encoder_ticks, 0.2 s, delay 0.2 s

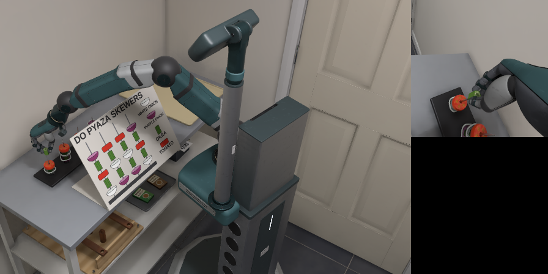R joints -43 37 83 24 0, 535 471 140, -2 -2 -100, 72 69 -3, 9, tips 15 34 124, 21 59 125, 4 57 125. Torso joints 567. Base. Camera -736 985 1345, 52 -55 -66, -70 -72 5
1553,2473,2991,2325,2047,9,15,34,124,21,59,125,4,57,125,567,0,0,2048

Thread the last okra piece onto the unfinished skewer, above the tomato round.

1553,2547,2907,2416,2047,0,15,45,121,20,52,123,4,54,124,567,0,0,2048
